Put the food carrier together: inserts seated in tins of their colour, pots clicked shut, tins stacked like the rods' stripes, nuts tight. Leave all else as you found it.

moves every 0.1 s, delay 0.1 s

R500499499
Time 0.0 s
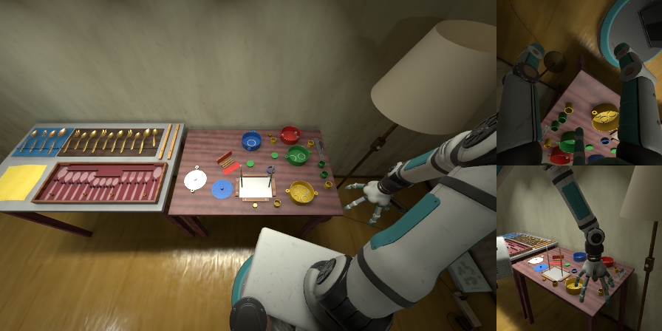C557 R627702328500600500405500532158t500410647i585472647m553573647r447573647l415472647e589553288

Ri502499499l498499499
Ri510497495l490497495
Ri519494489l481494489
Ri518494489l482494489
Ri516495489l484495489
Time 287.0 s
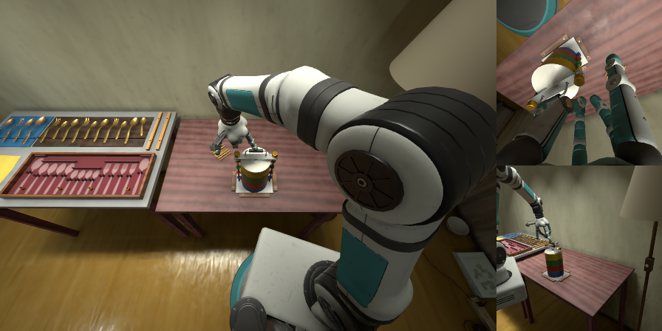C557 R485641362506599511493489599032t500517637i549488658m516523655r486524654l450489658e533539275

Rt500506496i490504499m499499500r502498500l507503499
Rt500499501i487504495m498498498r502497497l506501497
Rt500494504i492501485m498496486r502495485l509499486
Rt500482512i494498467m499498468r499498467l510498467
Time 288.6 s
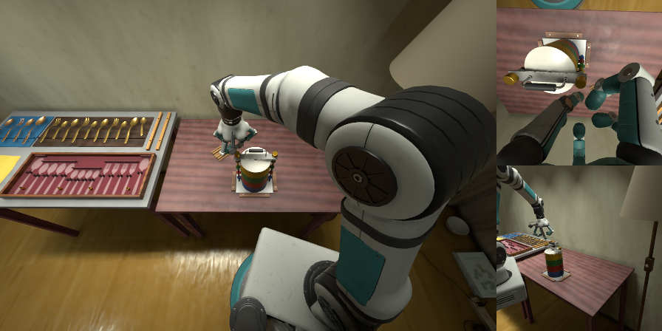C557 R485643362503600508425497566020t500500646i525492608m516522609r484522608l475492608e532540277

R501506500497452498500
R501506500497452498500
R501506499497451498500
R501506499497451499500
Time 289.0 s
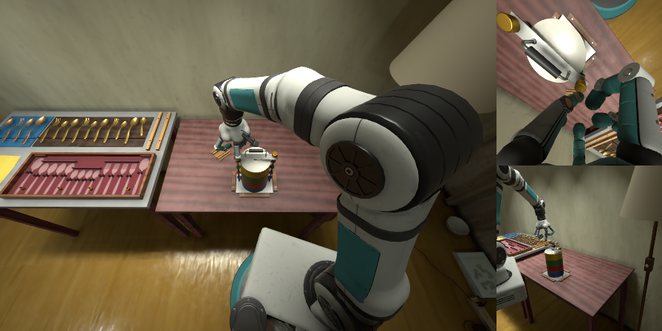C557 R486646362503600505400503498020t500500646i525492608m516522609r484522608l475492608e532541280

R501505499497452500500
R501503499498452500500
R501502499498452500500
R501502499498455500500
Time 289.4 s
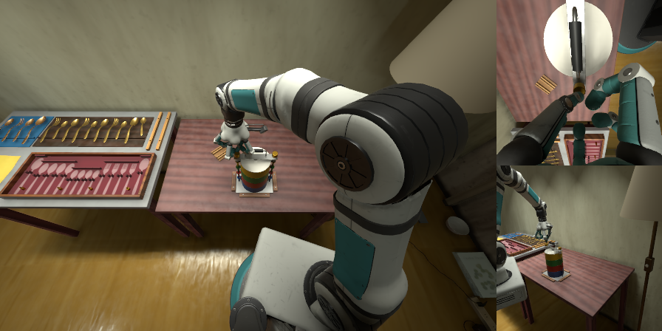C557 R486649362501600502428502431020t500500646i525492608m516522609r484522608l475492608e531542281

R501503499499463501500
R501504499500475501500
R501506500500494500500
R501508500500513500500
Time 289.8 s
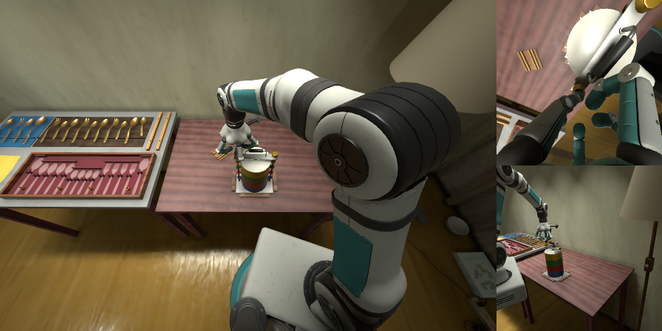C557 R486651362500600500468500405020t500500646i525492608m516522609r484522608l475492608e531543283

R501507499500531500500
R500506497500545500500
R500506497500550500500
R500505497499551500500
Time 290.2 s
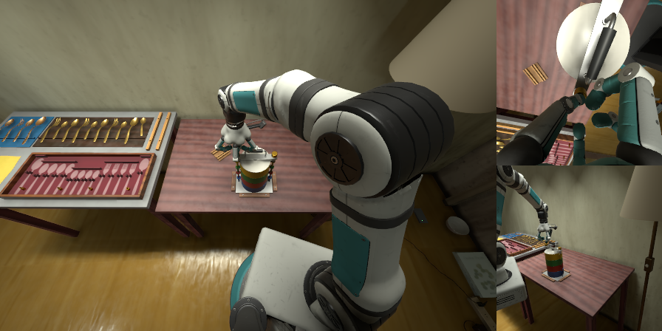C557 R486652363500600501425500434023t500504644i525492608m516522609r484522608l475492608e530543283

R500505497499552500500t500495504
R500505498500552500500t500494504
R499505498500551500500t500492505
R499506499500551500500t500493504
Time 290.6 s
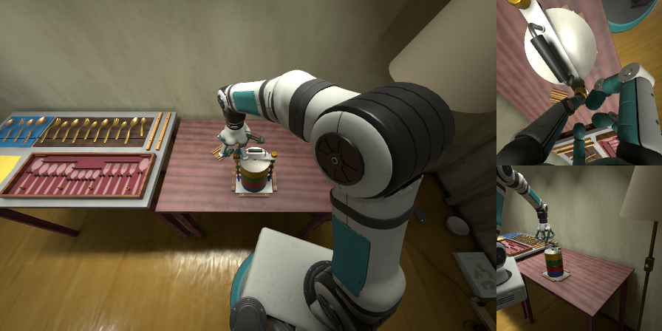C557 R486652362500600500400500505023t500504644i525492608m516522609r484522608l475492608e530543283

R500506500500551500500t500492504
R501506500500551500500
R501506500500551500500t500492504
R501506499500551500500t500490505
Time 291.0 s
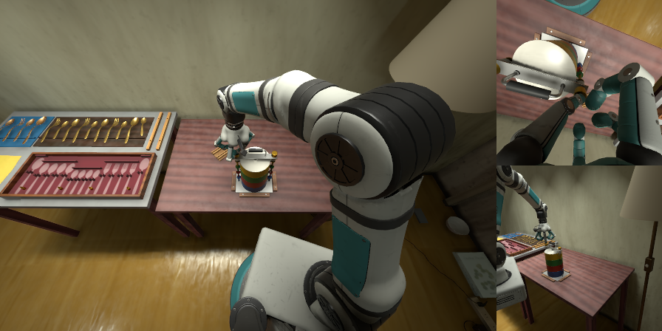C557 R485651362500600500432500573022t500503645i525492608m516522609r484522608l475492608e531543283

R501506499500551500500
R502506499500551500500t500489506
R502506499500551500500t500489506
R502506499499552500500t500488506
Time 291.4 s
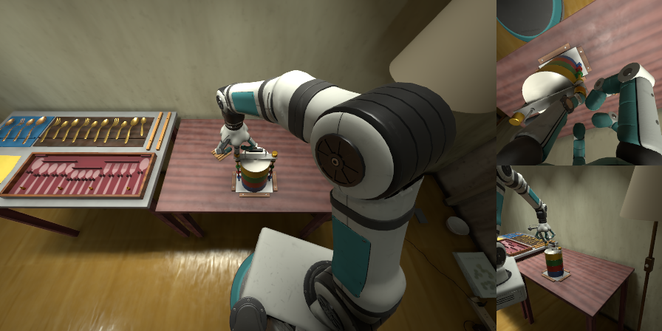C557 R485651362500600501501499600022t500503645i525492608m516522609r484522608l475492608e531542283

R503507499499552500500
R503507499499551500500t500487506
R503507498499551500500
R502507498499551500500
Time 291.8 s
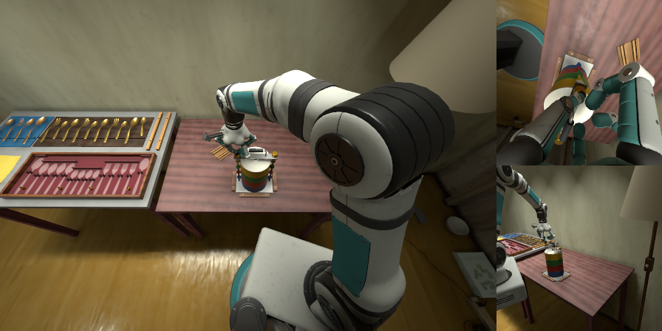C557 R485651363500600501571500570021t500501645i525492608m516522609r484522608l475492608e531543283

R502507497499551500500t500488506
R502507497499551500500
R502507497499551500500
R502507497499551499500t500487506
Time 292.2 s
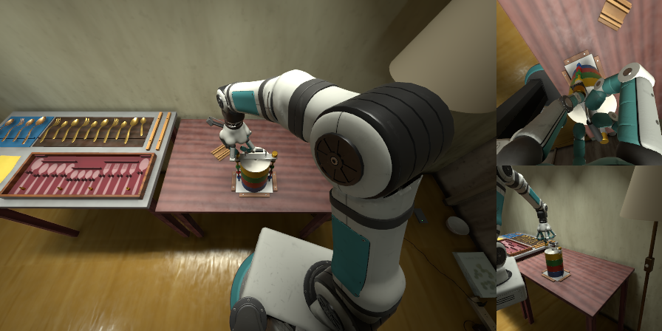C557 R485651363499600501600501501021t500501646i525492608m516522609r484522608l475492608e530543283

R502507497499550499500
R502508497499544500500t500488506
R501507497500535500500t500489506
R501507497499520500500
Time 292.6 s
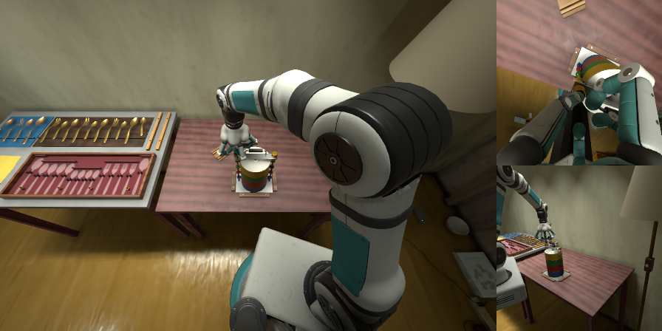C557 R485651363500600501578501437020t500500646i525492608m516522609r484522608l475492608e530543283

R501508498499507500500t500488506
hold
hold
R501499497t500487506
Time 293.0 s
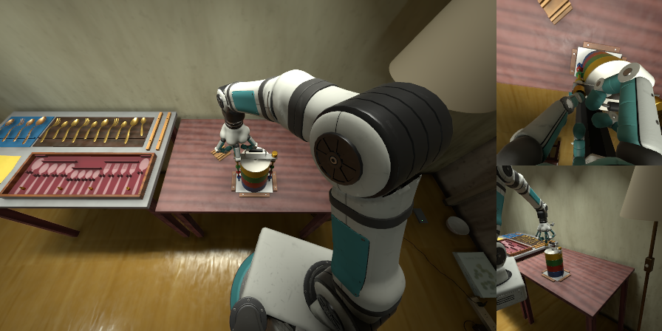C557 R485651363500600501570501429021t500501646i525492608m516522609r484522608l475492608e530543283

R501492497499497500500t500486507
R500492498500479500500t500489505
R501495499500459500500t500502499
R501498499500450500500t500509496
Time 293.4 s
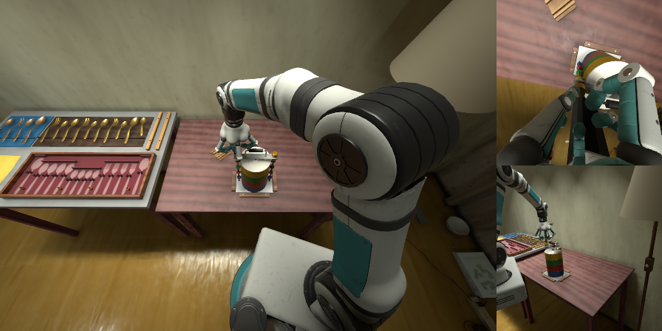C557 R485649362500600500585500447028t500488652i525492608m516522609r484522608l475492608e531542282

R501499499500449500500t500510495
R501499498500448500500t500507496
R501499498500448500500t500504498
R501499499500449500500
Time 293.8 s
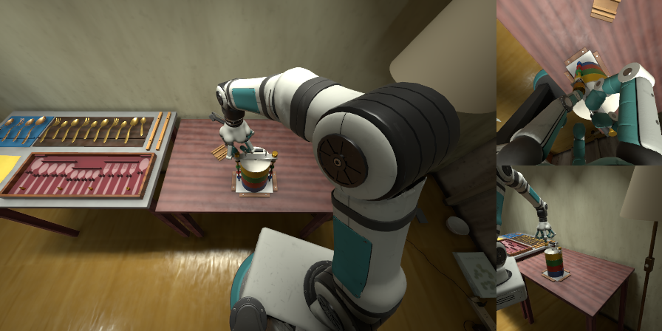C557 R485649362500600500597500523021t500499647i525492608m516522609r484522608l475492608e531542282

R501500499500449500500
R501500499500448500500
R500499499500448500500
R500499499500449500500
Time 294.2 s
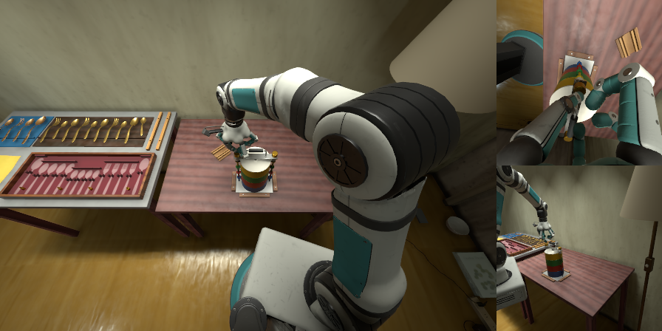C557 R485649362500600500552500586020t500500647i525492608m516522609r484522608l475492608e531542282

R501500498500449500500
R501500498500448500500
R501499499500448500500
R501499499500449500500
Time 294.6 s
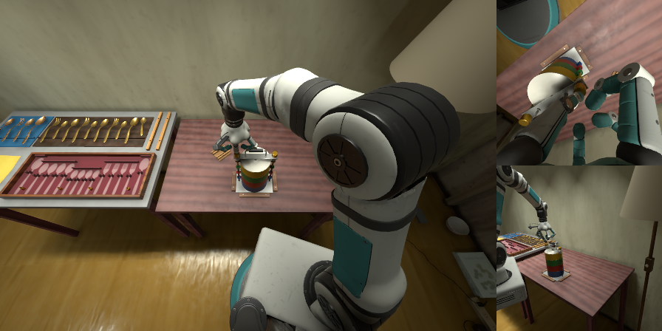C557 R485649362500600500475500597020t500500647i525492608m516522609r484522608l475492608e531542282

R501499499500449500500
R500499499500448500500
R500499499500448500500
R501500499500449500500
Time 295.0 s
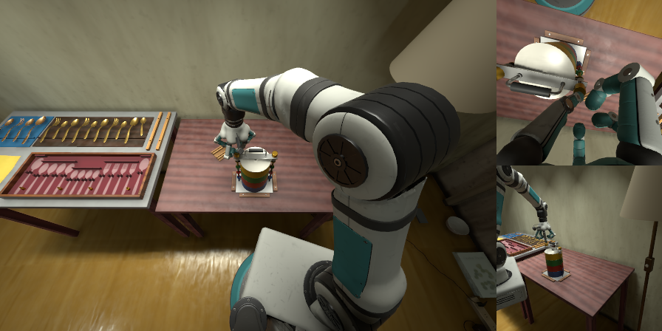C557 R485649362500600500413500550020t500500647i525492608m516522609r484522608l475492608e531542282

R501500499500449500500
R501499499500448500500
R500499499500448500500
R501499499500449500500
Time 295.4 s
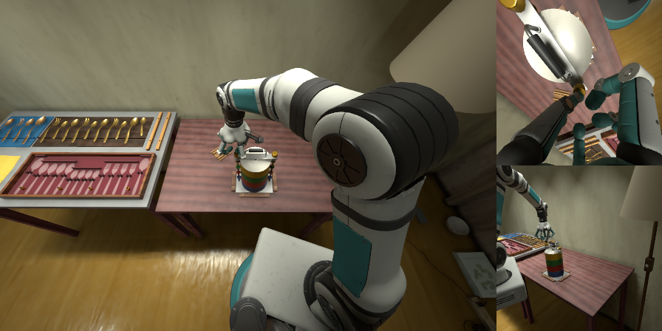C557 R485649362500600500404500473020t500500647i525492608m516522609r484522608l475492608e531542282

R501499498500449500500
R501499498500449500500
R500500499500457500500
R500503499501469500500
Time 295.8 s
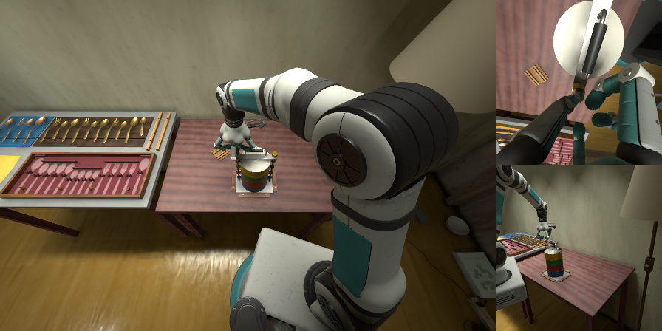C557 R485650362500600500450500414020t500500647i525492608m516522609r484522608l475492608e531542282

R501506499
R502508500500504500500
R502507500500525501500
R501507498500542501500
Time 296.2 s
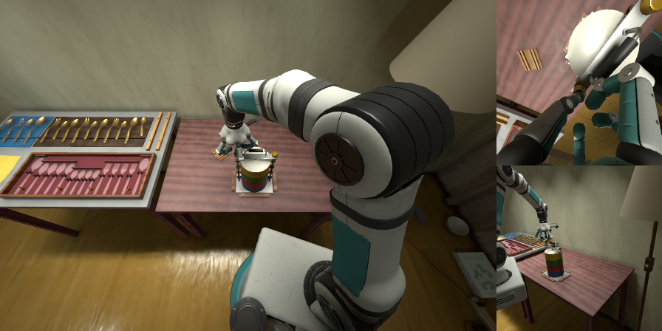C557 R485652363500600501459501409022t500503645i525492608m516522609r484522608l475492608e531543283

R500506497499549500500t500496502
R500506497499551500500t500495503
R500506497499551500500t500494503
R500506497500551500500t500493504
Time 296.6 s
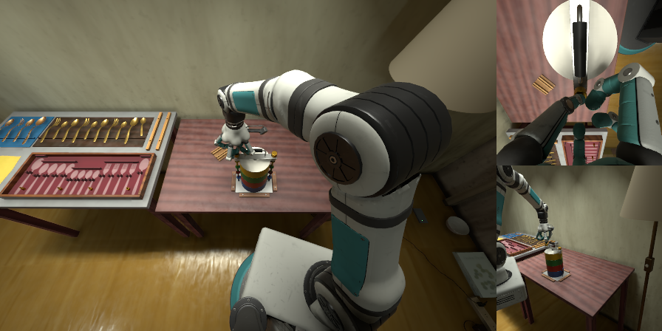C557 R486652363500600501409500460023t500504644i525492608m516522609r484522608l475492608e530543283

R500506498500551500500t500493504
R500506498500551500500t500492504
R500506499499552500500t500492505
R500506499499552501500t500491505
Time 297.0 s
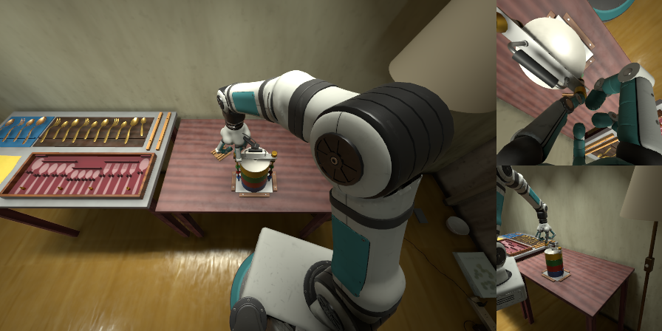C557 R485652363500600501406500534022t500503645i525492608m516522609r484522608l475492608e530543284

R501506499500551500500
R501507499500551500500t500491505
R501507499500551500500t500490505
R501507499499551500500
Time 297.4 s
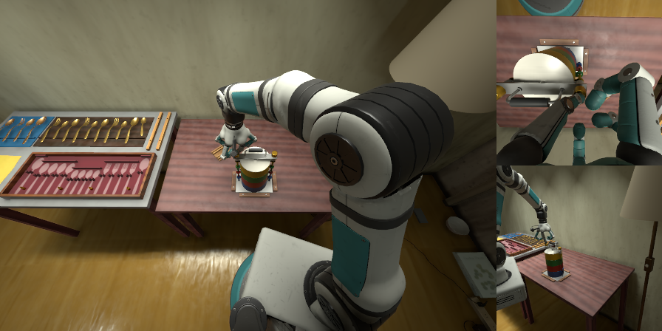C557 R485652362500600501457499590022t500502646i525492608m516522609r484522608l475492608e530543283

R501507499499551500500
R501507499500552500500t500489506
R502507499500552500500t500489506
R502507499499551500500t500488506
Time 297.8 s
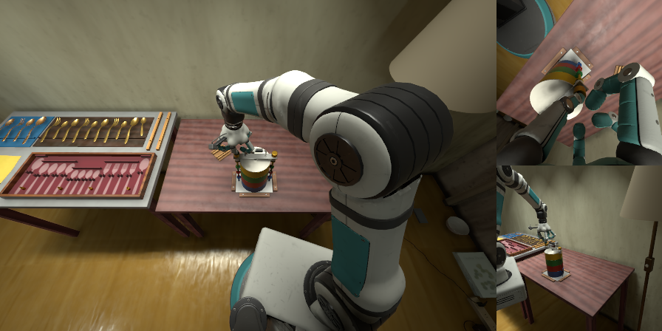C557 R485652362500600501532499595022t500502646i525492608m516522609r484522608l475492608e530543283

R502508499499551500500t500486506
R502508499499551500500t500486506
R502508499499551500500t500488505
R502508499500551500500t500488505
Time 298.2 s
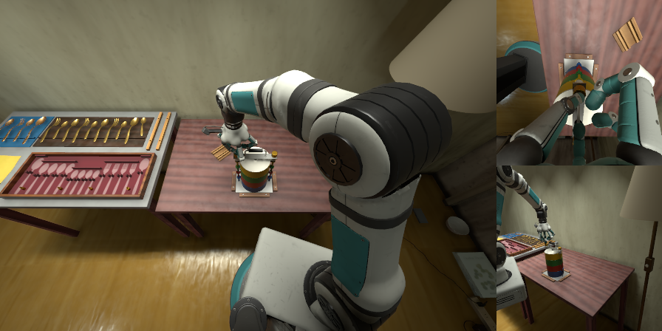C557 R485651363500600500589500546021t500501646i525492608m516522609r484522608l475492608e530543284

R501508499500551500500
R501507499499552500500
R502507499499552500500t500490505
R502507499500546500500
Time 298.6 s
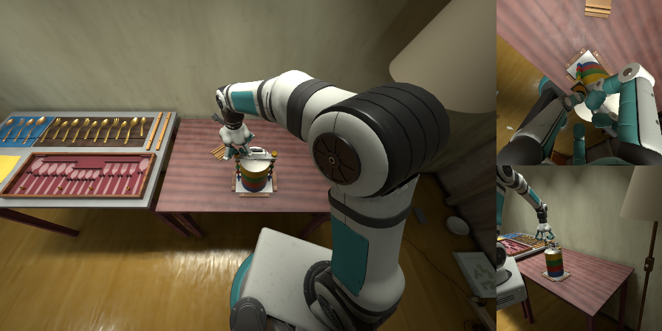C557 R485652363500600500596500470021t500501645i525492608m516522609r484522608l475492608e530543284

R502507499500539500500
R502506498499526500500t500490506
R502506498499512500500
hold
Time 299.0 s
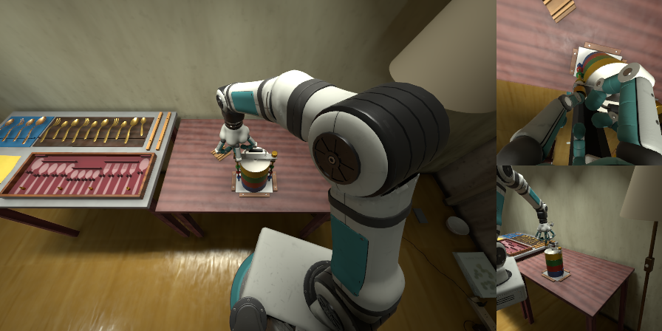C557 R485652363500600500571501430021t500501645i525492608m516522609r484522608l475492608e530543284

Rt500487507
hold
R502502498t500486507
R501494498t500485507
